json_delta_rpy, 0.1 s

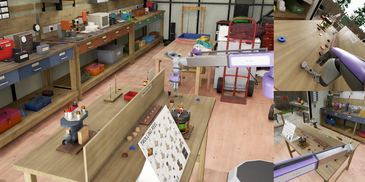R 776 -63 60, 0 0 -100, -8 100 0, 32, tips 15 24 122, 23 70 123, 6 71 123, -9 32 79, -18 32 71. Base. Camera 279 2129 907, 33 -87 -36, -93 -36 0

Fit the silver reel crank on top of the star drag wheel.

{"arm": {"position": {"x": -0.6, "y": 0.2, "z": -4.1}, "grip": 0.35}}
